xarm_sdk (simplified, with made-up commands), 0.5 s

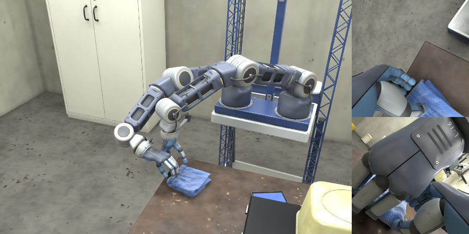R 815 -178 868, 4 50 -87, 7 86 50, 37, tips 12 14 104, 18 64 105, 4 64 105, -11 63 102. L 741 -178 869, 5 63 -77, 6 77 63, 37, tips 12 -14 104, 18 -64 105, 3 -64 105, -11 -63 102. Camera 1666 267 1618, -79 -39 -48, -44 90 -1
right.set_servo_cartesian([814.9, -178.2, 867.9, 150.2, -0.3, 175.3])
right.set_gripper_position(393)
right.move_thumb(12.4, 14.2, 104.2)
right.move_index(17.5, 64.2, 105.1)
right.move_middle(3.8, 63.9, 104.8)
right.move_ring(-10.6, 63.4, 102.5)
left.set_servo_cartesian([741.2, -178.3, 868.8, 140.6, 0.0, 175.3])
left.set_gripper_position(392)
left.move_thumb(12.5, -14.3, 104.4)
left.move_index(17.9, -64.2, 105.0)
left.move_middle(3.3, -63.8, 105.3)
left.move_ring(-10.9, -62.9, 102.4)

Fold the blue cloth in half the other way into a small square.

right.set_servo_cartesian([791.0, -191.0, 904.5, 155.6, 0.0, 167.6])
right.set_gripper_position(384)
right.move_thumb(12.5, 14.4, 104.3)
right.move_index(17.4, 64.0, 105.3)
right.move_middle(3.9, 64.5, 104.6)
right.move_ring(-11.2, 63.8, 101.9)
left.set_servo_cartesian([756.3, -115.7, 904.3, 157.1, 0.3, 175.3])
left.set_gripper_position(382)
left.move_thumb(12.4, -14.2, 104.5)
left.move_index(17.9, -63.2, 105.0)
left.move_middle(3.3, -63.7, 105.3)
left.move_ring(-10.8, -64.0, 102.3)
